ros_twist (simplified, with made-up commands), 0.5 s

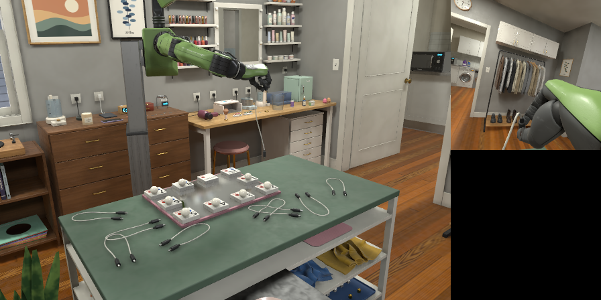R 384 -705 1240, 52 36 -77, 85 -17 49, 1, tips 15 36 124, 16 59 125, 6 45 65, -10 42 58. Base. Camera -98 -2019 1415, 23 93 -29, 97 -24 -2

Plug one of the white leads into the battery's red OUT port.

twist: {linear: {x: 0.057, y: 0.090, z: -0.026}, angular: {x: 0.17, y: -0.12, z: 0.18}}
gripper: {position: 0.000}
thumb: {thumb_x: 0.000, thumb_y: 0.000, thumb_z: 0.000}
index: {index_x: 0.000, index_y: 0.000, index_z: 0.000}
middle: {middle_x: 0.000, middle_y: 0.000, middle_z: 0.000}
ring: {ring_x: 0.000, ring_y: 0.000, ring_z: 0.000}
cmd_vel: {linear: {x: 0.000, y: 0.000}, angular: {z: 0.000}}
